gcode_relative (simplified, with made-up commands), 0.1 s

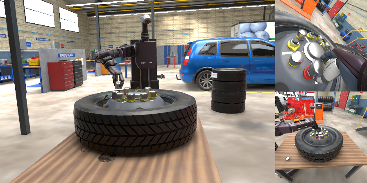R 626 -247 279, 0 0 -100, 74 67 0, 37, tips 12 14 104, 20 65 105, 5 63 105, -9 36 47, -18 35 42. Base. Camera 1972 -243 463, -98 8 -17, 9 100 -3

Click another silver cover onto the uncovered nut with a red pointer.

G91 G1 X-0.5 Y-0.4 Z-3.9 A0.0 B0.0 C0.0 S21.8
M100 (thumb) 1.1 9.0 -3.5
M100 (index) -0.6 -5.0 -1.5
M100 (middle) 0.0 -4.7 -1.9
M100 (ring) 0.1 -0.2 1.2
M100 (little) -0.4 -1.0 1.0
